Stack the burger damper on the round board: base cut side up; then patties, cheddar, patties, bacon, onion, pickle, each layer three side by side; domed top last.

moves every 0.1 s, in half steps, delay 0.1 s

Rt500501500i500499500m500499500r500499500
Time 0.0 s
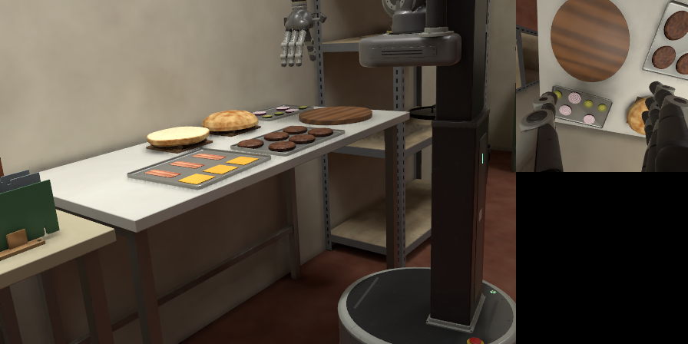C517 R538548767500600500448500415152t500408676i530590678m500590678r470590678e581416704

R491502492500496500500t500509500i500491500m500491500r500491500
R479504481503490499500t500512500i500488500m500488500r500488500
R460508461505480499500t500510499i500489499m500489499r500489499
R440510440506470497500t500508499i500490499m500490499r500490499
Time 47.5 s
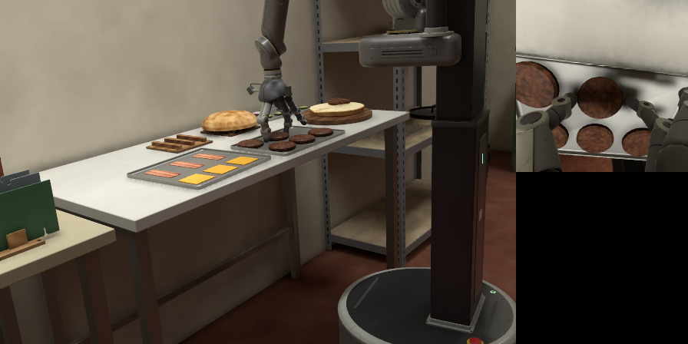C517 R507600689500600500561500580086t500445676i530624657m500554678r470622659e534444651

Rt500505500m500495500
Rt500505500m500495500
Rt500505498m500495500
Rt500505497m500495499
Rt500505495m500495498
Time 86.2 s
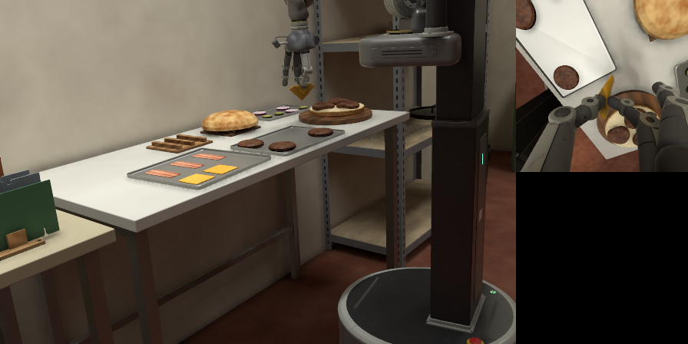C517 R534565722500600499469501595001t500495675i530594677m500519677r470595676e566415672

R554500595503496499500
R554500595503496499500
R553500593501494498500
R552500594500494500500
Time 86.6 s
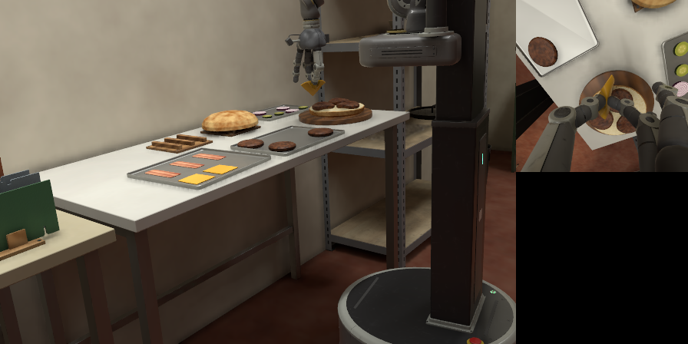C517 R547565743500600499466501594001t500495675i530594677m500519677r470595676e566417684

R552500594502496501500
R554502595503496499500
R554500595501496498500
R551504592500496500500
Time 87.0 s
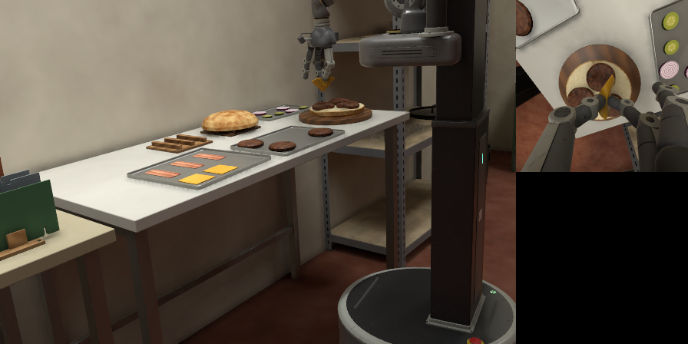C517 R559565764500600499463501593001t500495675i530594677m500519677r470595676e566421698

R550512586502496501500
R540524567502496501500e497532554
R523536541e490532542
R508532518e491522527
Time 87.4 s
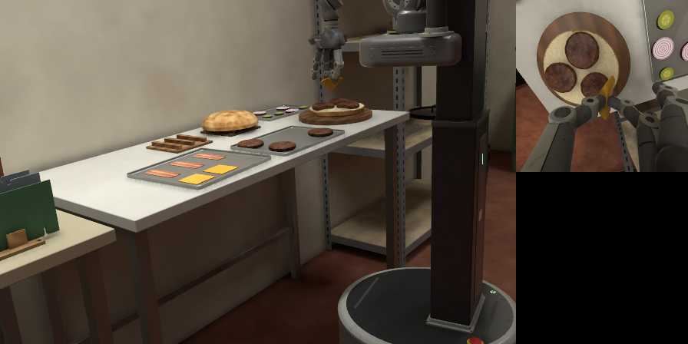C517 R568569781499600499460501591001t500495675i530594677m500519677r470595676e566427712

Re497506510
hold
R501498498
hold
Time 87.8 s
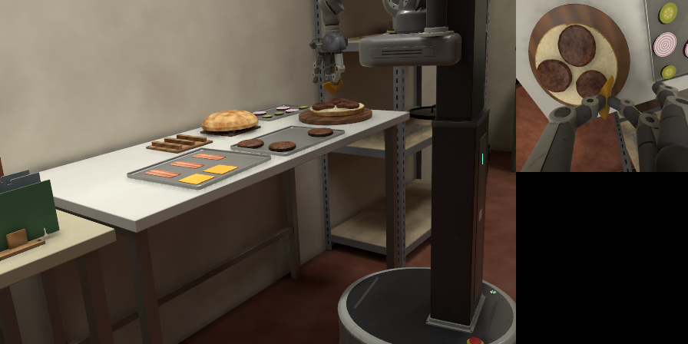C517 R569572782499600499460500592001t500495675i530594677m500519677r470595676e565430716

hold
R500500500
hold
hold
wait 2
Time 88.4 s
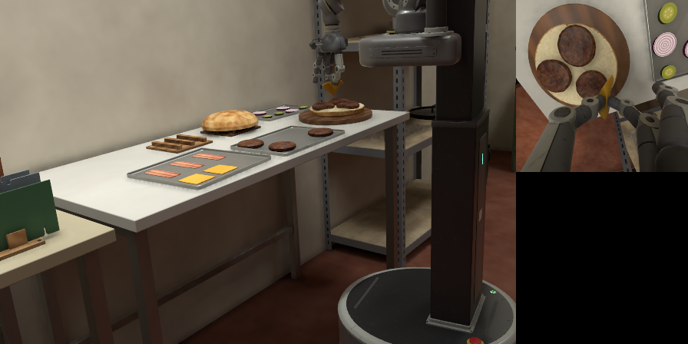C517 R569572782499600499460500592001t500495675i530594677m500519677r470595676e565430716

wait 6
R501516498501500498500
R505530496
R511530481
R517524466
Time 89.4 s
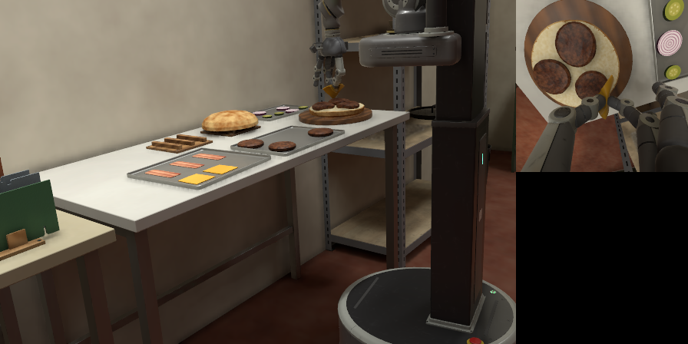C517 R570576781500600500460500592001t500495675i530594677m500519677r470595676e564432717

R516526463
R513530469
R509532480
R504526489i500501500
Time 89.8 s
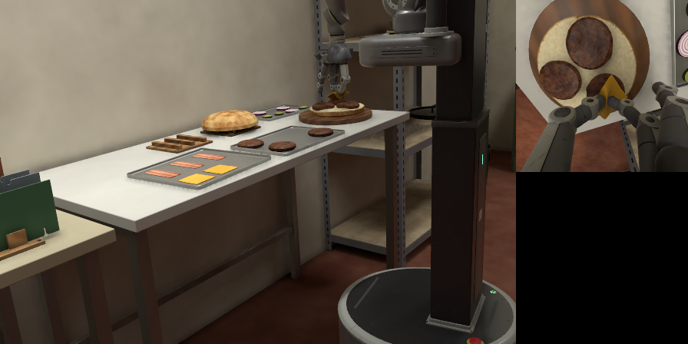C517 R573582774500600500460500592001t500495675i530594677m500519677r470595676e566432718

R501514494t500499499i500508496m500495499r500507496
Rt500488500i500518490m500501500r500520489
Rt500480501i500527482m500505501r500522487
Rt500480501i500522484m500507501r500520486
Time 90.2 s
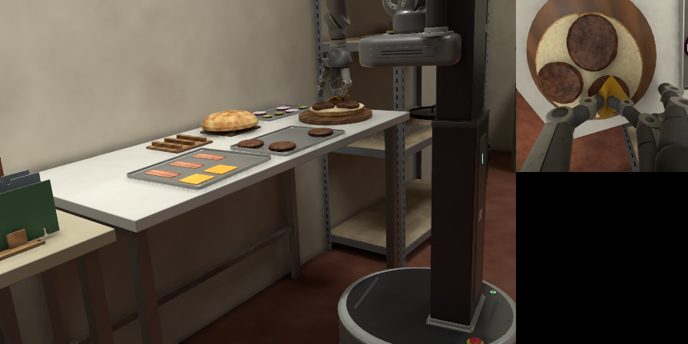C517 R573585773500600500460500592006t500489675i530607670m500519677r470608669e566433720

Rt500483500m500505501r500513490
Rt500492500
Rt500498500
Rt500501500
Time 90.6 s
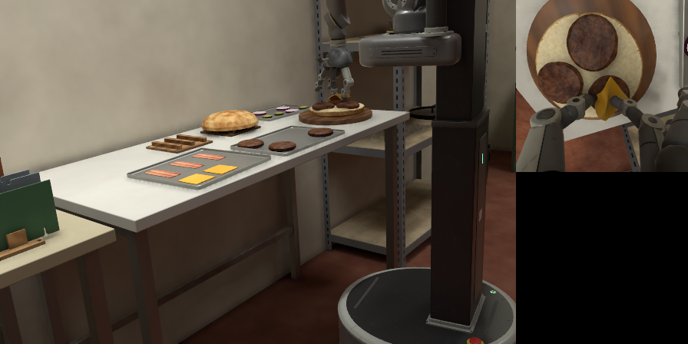C517 R573585773500600500460500592030t500471676i530624657m500524678r470625657e566433720

Rt500502500
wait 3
R502488501
R502470501502500501500
R500452500
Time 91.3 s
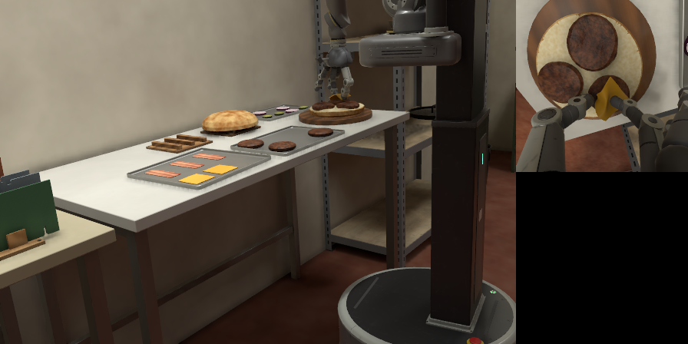C517 R573584773500600500460500592028t500473675i530625657m500524678r470625657e566432720

R500442500
R498448499
R498462499
R500480500
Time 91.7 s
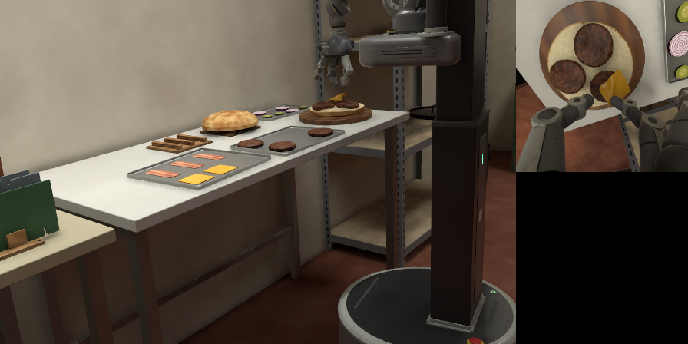C517 R573573773500600501460499591028t500473675i530625657m500524678r470625657e569426712

hold
R500500500
hold
R499498497
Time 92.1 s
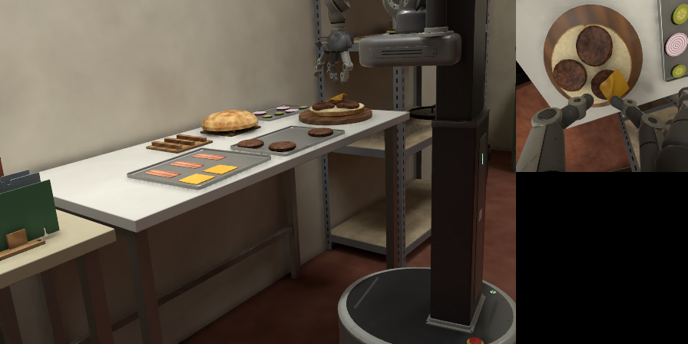C517 R573570773500600501460499592028t500473675i530625657m500524678r470625657e569424711

R494490487500498500500
R484484475500494500500
R468492447500488500500
R451502421498482499500
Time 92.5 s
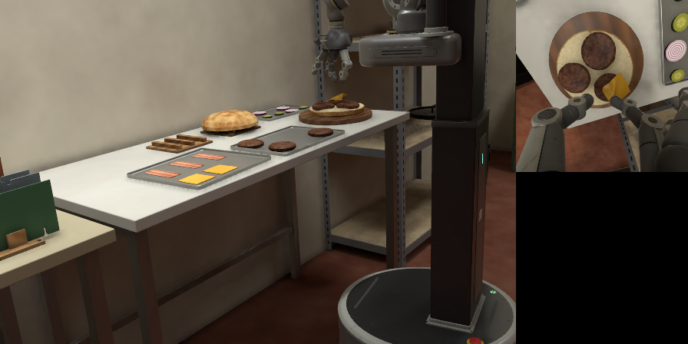C517 R571568769500600501457499590028t500473675i530625657m500525678r470625657e570423708

R440506403499478497500
R435506396498478499500
R434506393498478499500e491486439
R434506393498476499500e489490438
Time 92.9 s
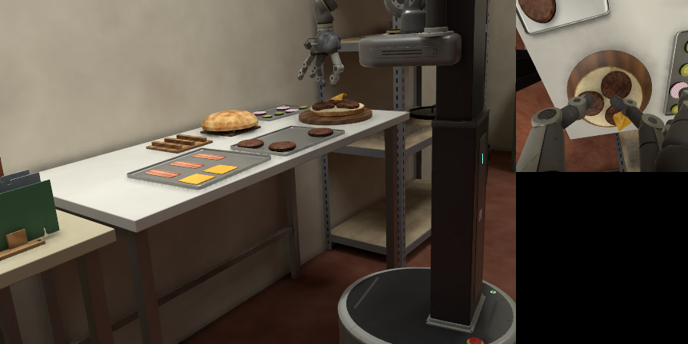C517 R557569748501600500443500582028t500473675i530625657m500525678r470625657e569418696

R433506395500476500500e491492444
R434508393497478501500e490494448
R434508393497478501500
R433506395498476499500
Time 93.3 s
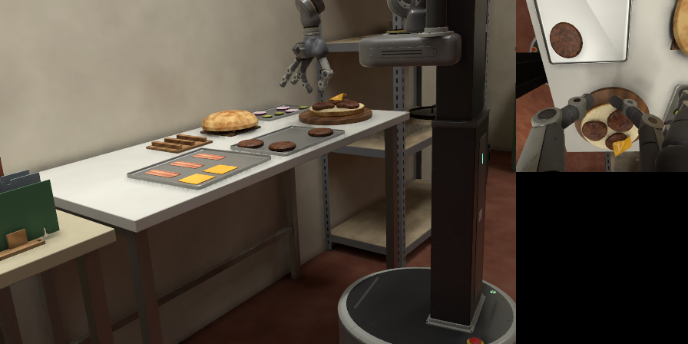C517 R542571724501600500429501570028t500473675i530625657m500525678r470625657e567416683

R433506395498476499500
R434506393497476501500
R434506393499476502500
R435506396499478502500
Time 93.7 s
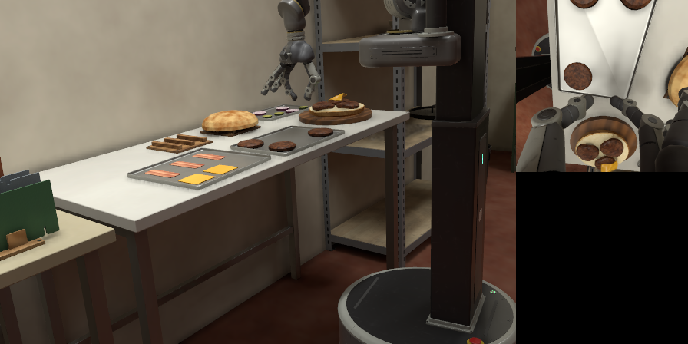C517 R528572700502600500417502556028t500473675i530625657m500525678r470625657e564417671

R436506394497478501500
R434506393498476499500
R433506395498476499500
R433508395497476501500e478522446
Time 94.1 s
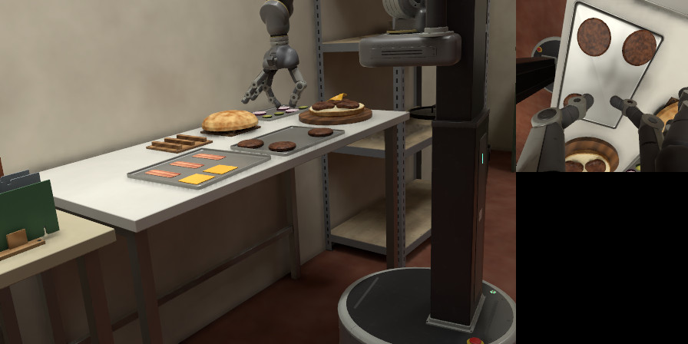C517 R513574677503600500408502540028t500473675i530625657m500525678r470625657e560420659

R434508393497476501500
R434506393499476502500
R435506396499478502500
R435506396498478499500
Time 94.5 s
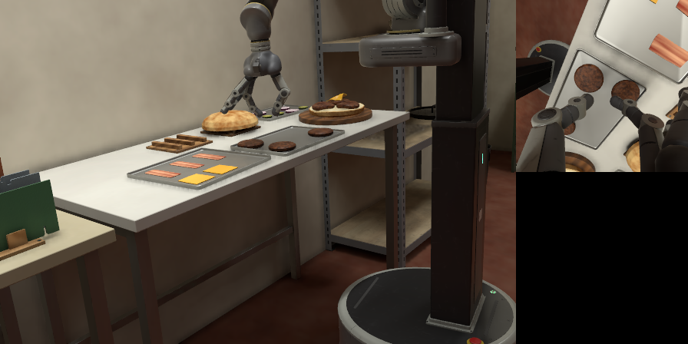C517 R498576653503600500403503523028t500473675i530625657m500525678r470625657e554426647

R433506395498476499500
R434506393499476502500
R434506393499476502500
R435508396497478501500
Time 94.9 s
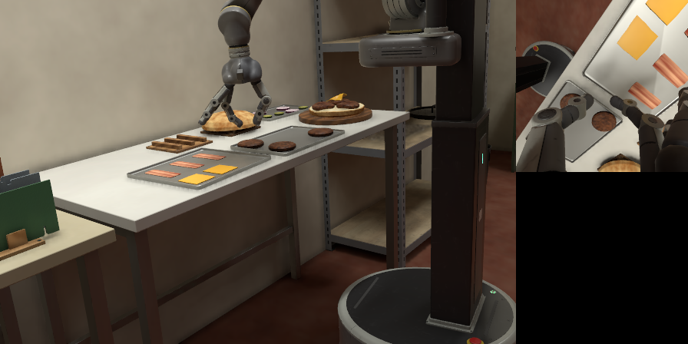C517 R483577629504600500400504505028t500473675i530625657m500525678r470625657e549434636

R438516402498478499500e472558456
R445524411499480502500
R462530434499486502500
R477530464499492502500
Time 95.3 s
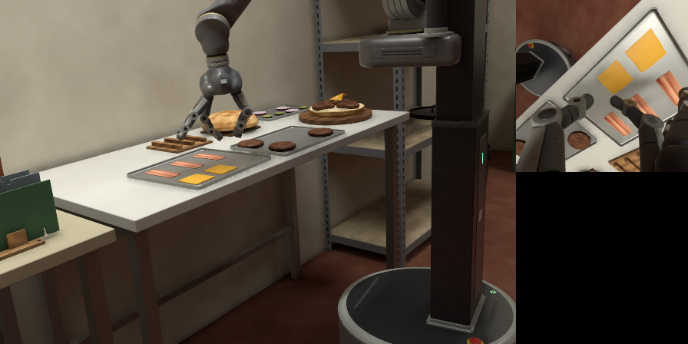C517 R471581608504600501401504489028t500473675i530625657m500525678r470625657e542447627

R490520490
R498506499
hold
hold
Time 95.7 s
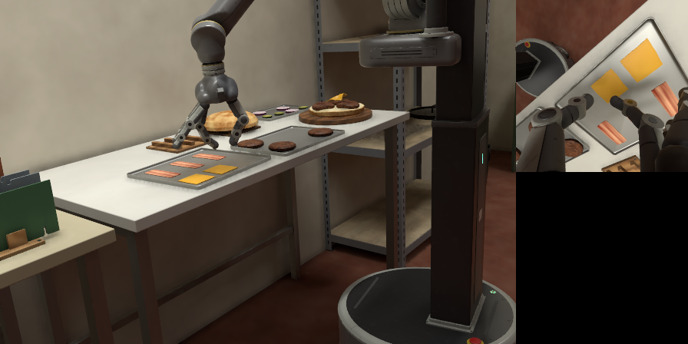C517 R469585605504600501401504487028t500473675i530625657m500525678r470625657e539453624

R499500502
hold
R499510502
R498530503
R498548503
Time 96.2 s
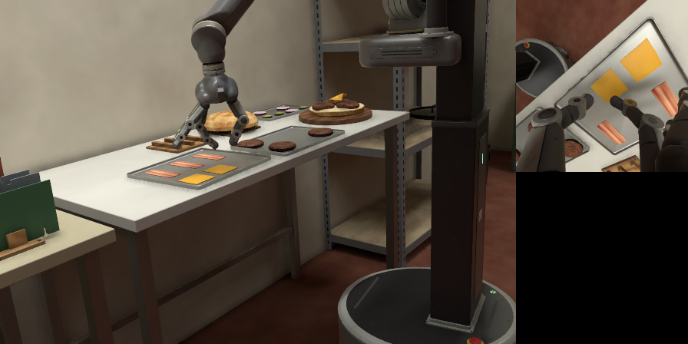C517 R468586606504600500401504487028t500473675i530625657m500525678r470625657e539453624

R499560502499502502500
R499556502
R502540501
R502520501
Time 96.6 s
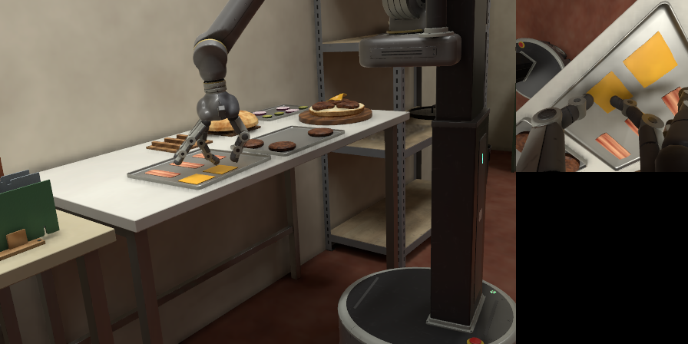C517 R468598606503600500401503488028t500473675i530625657m500525678r470625657e535460623

R500506500
R502504501
Rt500501500i500499501m500498500r500499501
R502504501t500504499i500496504m500494499r500497503
Rt500507498i500493506m500490497r500492507
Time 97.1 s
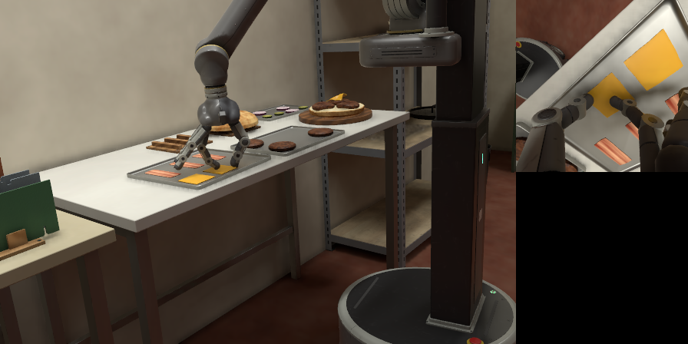C517 R468600606502600500401502488027t500473675i530624657m500524677r470625657e535461623

Rt500507498i500492506m500490497r500491508
Rt500506498i500492506m500492498r500491507
Rt500505499i500492506r500491506
R499502502t500504500i500492505m500497500r500493505
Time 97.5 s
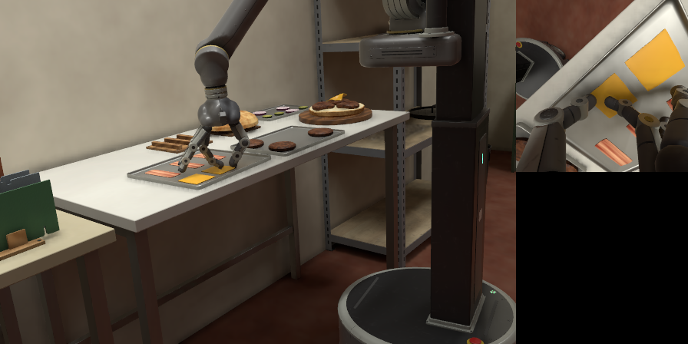C517 R468600606503600500401503488012t500479674i530616664m500514674r470615665e534462623

Rt500500502i500511491m500503504r500512490
Rt500500502m500503504
Rt500501502m500501503
R500504500t500502501m500499502
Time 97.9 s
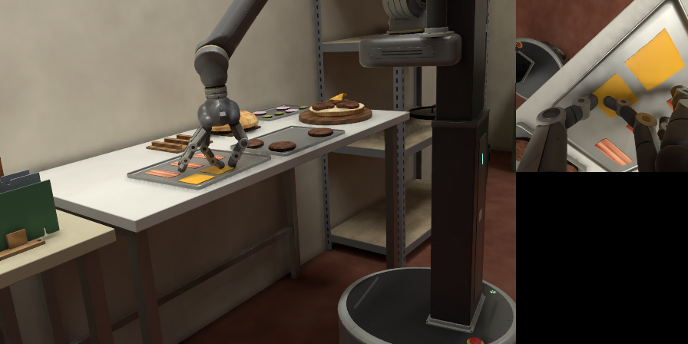C517 R468600606503600500401503488008t500481675i530620660m500512676r470620661e534462623

R500500500t500503501m500498502
Rt500504500m500497501
Rt500505500m500496500
Rt500505500m500495500
